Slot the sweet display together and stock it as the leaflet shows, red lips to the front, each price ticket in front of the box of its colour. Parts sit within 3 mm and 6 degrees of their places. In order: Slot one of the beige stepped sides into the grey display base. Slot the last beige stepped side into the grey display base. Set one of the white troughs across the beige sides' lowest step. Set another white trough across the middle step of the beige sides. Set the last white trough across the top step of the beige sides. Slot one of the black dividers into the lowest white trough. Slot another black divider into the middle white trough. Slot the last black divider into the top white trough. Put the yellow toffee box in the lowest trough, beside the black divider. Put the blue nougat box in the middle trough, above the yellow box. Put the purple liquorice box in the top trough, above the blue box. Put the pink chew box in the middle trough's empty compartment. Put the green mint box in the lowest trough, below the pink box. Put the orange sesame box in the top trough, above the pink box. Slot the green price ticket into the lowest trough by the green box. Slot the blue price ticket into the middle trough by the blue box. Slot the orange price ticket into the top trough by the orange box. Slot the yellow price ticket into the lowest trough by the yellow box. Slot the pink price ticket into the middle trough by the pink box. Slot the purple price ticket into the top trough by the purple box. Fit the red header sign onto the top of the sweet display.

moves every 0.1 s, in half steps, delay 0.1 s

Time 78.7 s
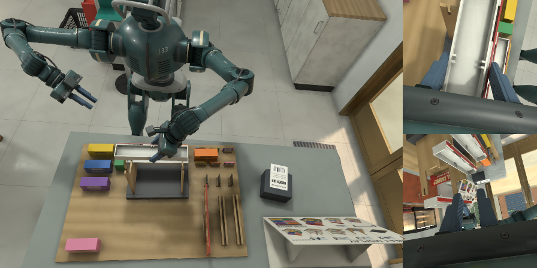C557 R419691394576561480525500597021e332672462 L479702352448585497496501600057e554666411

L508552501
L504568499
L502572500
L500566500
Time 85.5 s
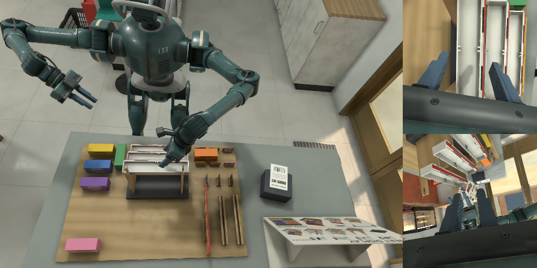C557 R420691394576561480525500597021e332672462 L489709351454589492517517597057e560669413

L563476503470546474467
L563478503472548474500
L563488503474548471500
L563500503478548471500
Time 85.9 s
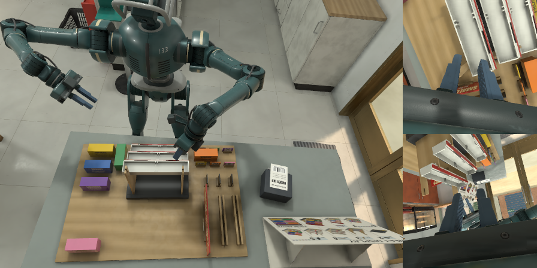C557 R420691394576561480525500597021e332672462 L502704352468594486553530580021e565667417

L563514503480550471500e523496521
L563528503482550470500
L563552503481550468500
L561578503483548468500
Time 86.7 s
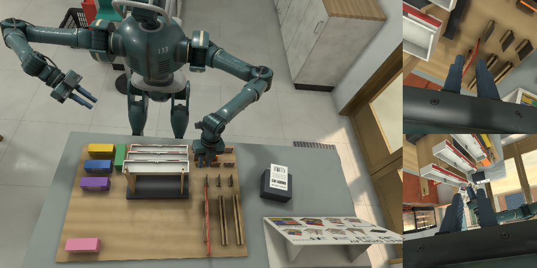C557 R420691394576561480525500597021e332672462 L526728353495597477597510522020e576674424

L524598501496518486500
L520584501496514488500
L514566502499512492500
L512548500499508494500
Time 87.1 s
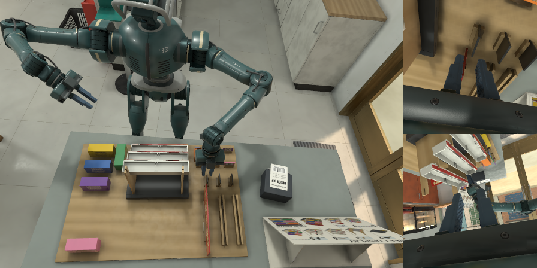C557 R420691394576561480525500597021e332672462 L531748354501597475600501508020e577680425

L506526499499504496500
hold
hold
hold
hold
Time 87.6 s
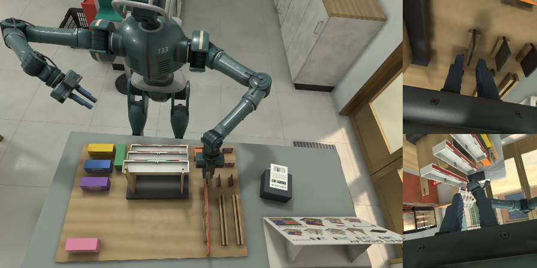C557 R420691394576561480525500597021e332672462 L532753354502597475600499505020e577682424

L502508500
L502518500498500500500
L502532500
L500536500
L500528500
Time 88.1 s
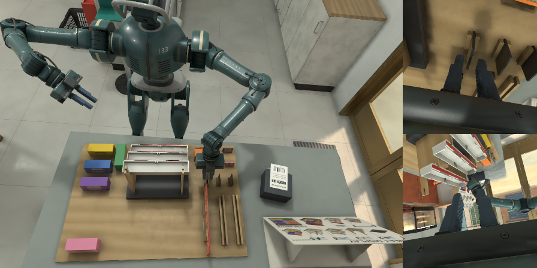C557 R420691394576561480525500597021e332672462 L533756354502596474600499505020e577684424

L500516500
hold
L500502500
L500500500500500500480
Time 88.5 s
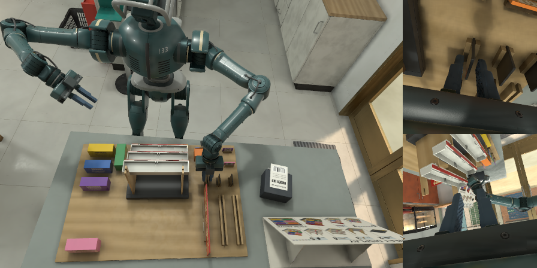C557 R420691394576561480525500597021e332672462 L533760354502596474600499505020e577685424

hold
hold
hold
hold
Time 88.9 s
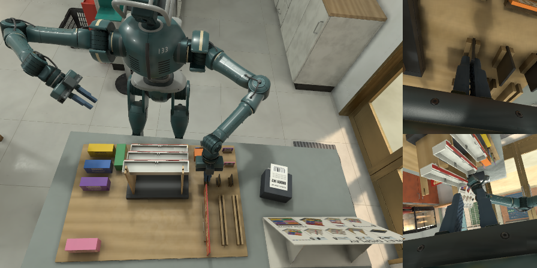C557 R420691394576561480525500597021e332672462 L533760354502596474600499505003e577685424

hold
L500484500
L500464500
L498442500
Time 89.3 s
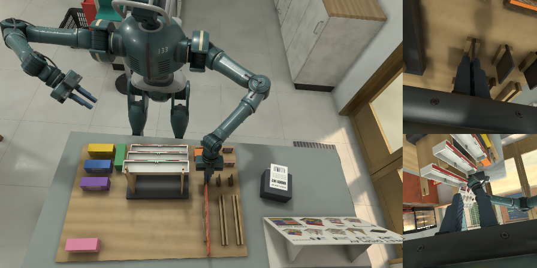C557 R420691394576561480525500597021e332672462 L533758354502596474600499505003e577685424

L495430505
L481414511e501462508
L468406517e494456503
L457402522
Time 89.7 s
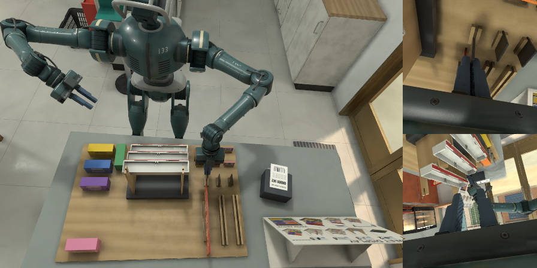C557 R420691394576561480525500597021e332672462 L530742355502596473600500506003e578680426

L455404525
L455404525
L453406525
L449412526
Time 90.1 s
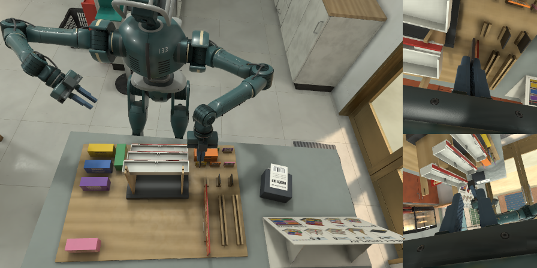C557 R420691394576561480525500597021e332672462 L521722360502596473600499506003e576671425

L444426530e472458490
L430464536e467466485
L417502544e462478477
L410530547e459490470
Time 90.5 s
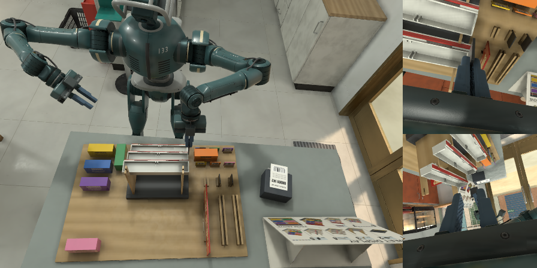C557 R420691394576562480525500597021e332672462 L508710367502596474600499506003e570663423

L410538547e455494466
L414546545502502502500e450498465
L417552544e444502464
L425560539
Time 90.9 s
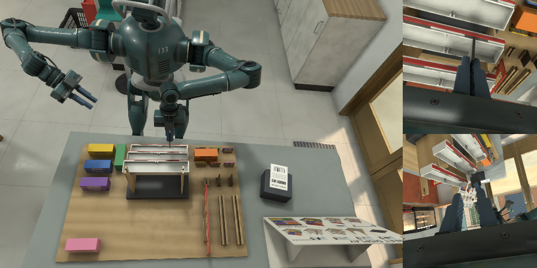C557 R420691394576562480525500597021e332672462 L489719377502597474600499505003e560661416

L438564533
L464568519
L489566506
L500554500
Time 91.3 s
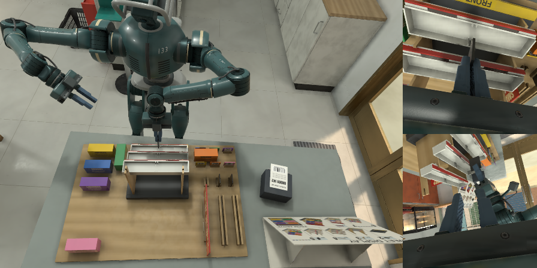C557 R419691394576561480525500597021e332672462 L478732382502597474600499505003e550664409

L500538500
L500520500
hold
hold
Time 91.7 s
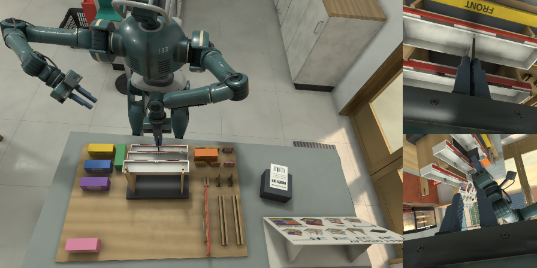C557 R420691394576561480525500597021e332672462 L478739382502597474600500505003e550669408

hold
L500502500500498500500
L502504500498498500500
L502506500
L500506500
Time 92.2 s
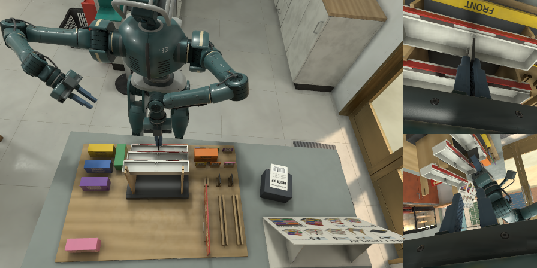C557 R420691394576561480525500597021e332672462 L479740382502597474600500506003e550669408

L500508500
L500510498
L500512498
L500516500
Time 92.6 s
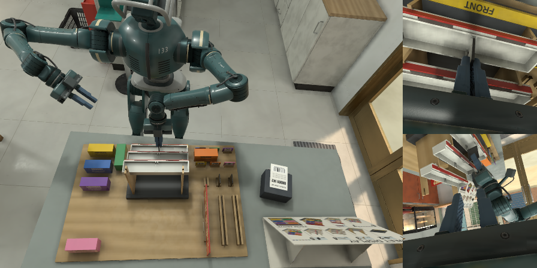C557 R420691394576561480525500597021e332672462 L479741382502596474600500506003e550670407

L500520500
L500522500
L500516500
L500510500
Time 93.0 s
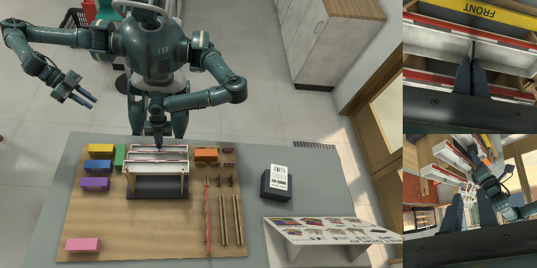C557 R420691394576561480525500597021e332672462 L479745382502596474600500506003e549672406

hold
hold
hold
L500502500500500500513
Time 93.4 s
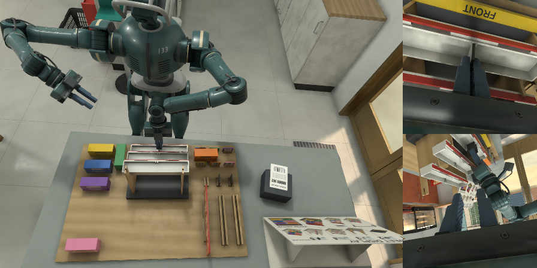C557 R420691394576561480525500597021e332672462 L479746382502596474600500506003e549673406

hold
L500500500
hold
L500486500e496488503
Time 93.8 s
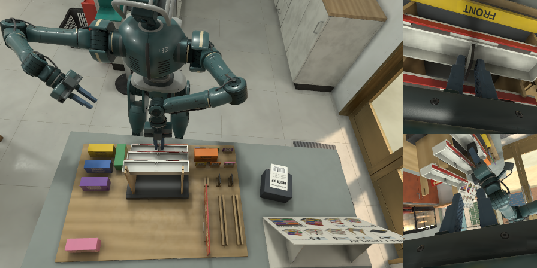C557 R420691394576561480525500597021e332672462 L479747382502596474600500506016e549673406

L500466500e499478506
L502442500e504468512
L506424499
L529426490
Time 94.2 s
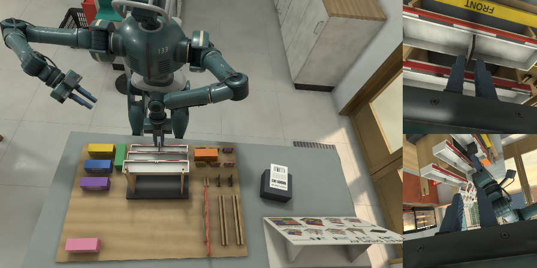C557 R420691394576561480525500597021e332672462 L479738382502596473600500506016e550669408

L563448473
L589472461500500500504
L599490459
L601498459e565516543
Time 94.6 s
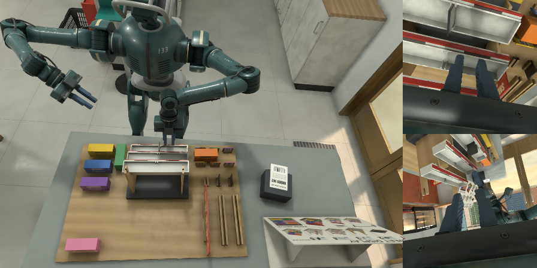C557 R420691394576561480525500597021e332672462 L493728376501596474600500506020e560666414

L601500459e559516544
L599508459e550518541
L595522460
L589538461
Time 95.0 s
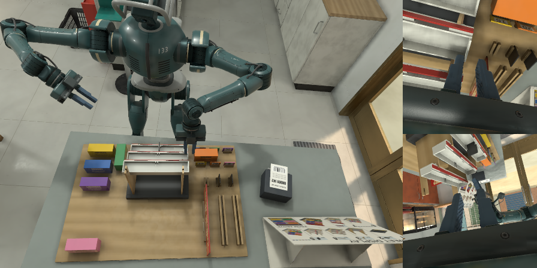C557 R420691394576561480525500597021e332672462 L514729368501596474600500506020e573670424

L586554465
L580562468
L578564468
L572558469
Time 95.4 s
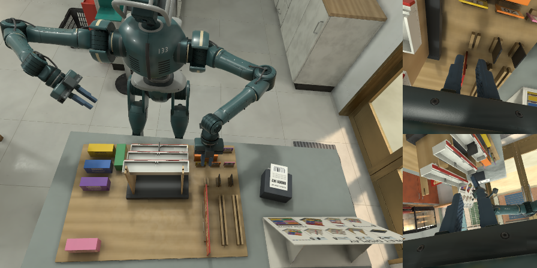C557 R420691394576561480525500597021e332672462 L531741361501597474600500505020e580677429

L563550473
L551540478
L540532484
L527522490e500500500
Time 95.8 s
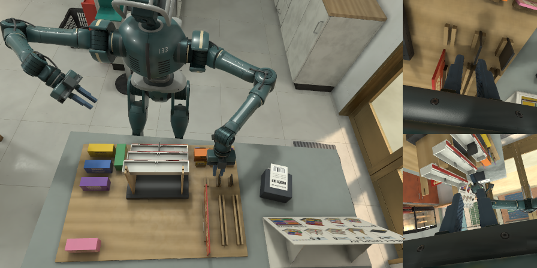C557 R420691394576561480525500597021e332672462 L544751356501597474600500505020e583682431

Le500496500
L502500498500500500500
hold
L500500500
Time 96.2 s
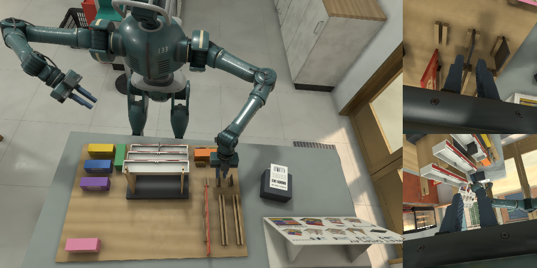C557 R420691394576561480525500597021e332671462 L546753355502597474600500505020e583682432

L498504500
L498512498502500498500
L500524498
L500534498
L500534500
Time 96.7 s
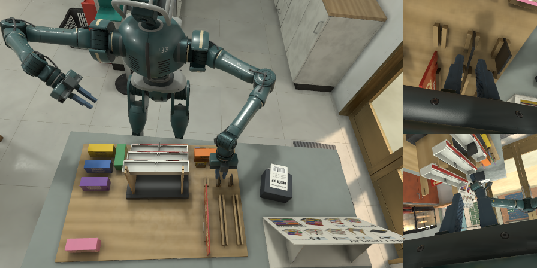C557 R420691394576561480525500597021e332671462 L546755354502597475600499505020e582683430

L500522500
L502510500
L500504500
hold
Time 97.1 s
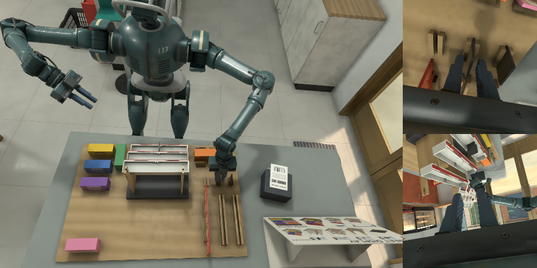C557 R420691394576561480525500597021e332671462 L546760354503597475600499505020e582685430

hold
L500498500500500500480
hold
hold
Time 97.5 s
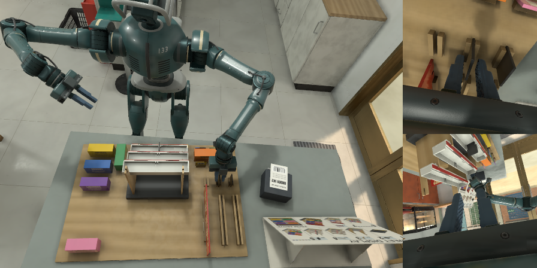C557 R420691394576561480525500597021e332671462 L546760354503597475600499505014e582685430

hold
hold
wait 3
L500482500
L500462500
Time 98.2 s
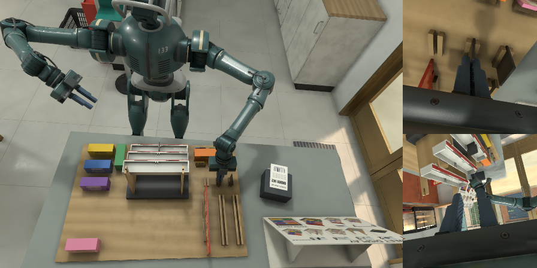C557 R420691394576561480525500597021e332671462 L546760354503597475600499505003e582685430

L494438501
L486422504
L465410507
L445408510e487460492
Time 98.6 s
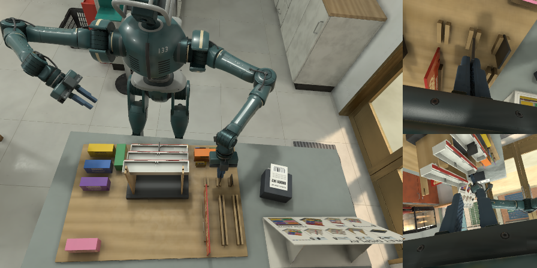C557 R420691394576561480525500597021e332671462 L545749355502597475600499505003e583681431

L431408512e477456483
L427410513e473458480
L423412513e468458476
L423414513e464458475
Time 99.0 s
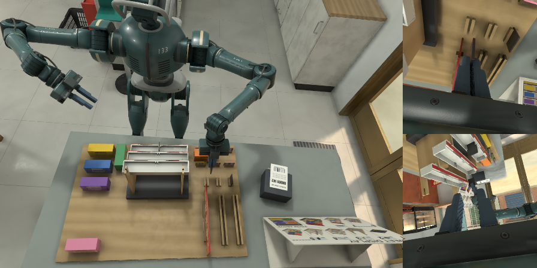C557 R420691394576561480525500597021e332672462 L532729357503597474600499506003e579673428

L421416515500500502500e460456475
L417424516
L407448515
L395476517
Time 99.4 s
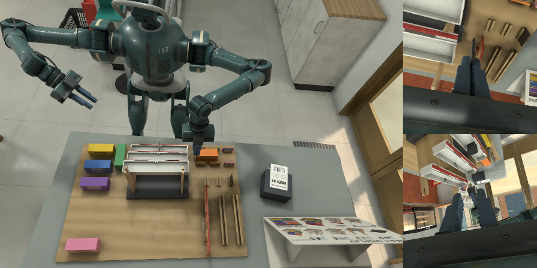C557 R420691394576561480525500597021e332672462 L515712360502597474600499506003e570664423

L387498518500502500500
L386512521e428482462
L394528519e428488464
L408542517500500502500e435500467
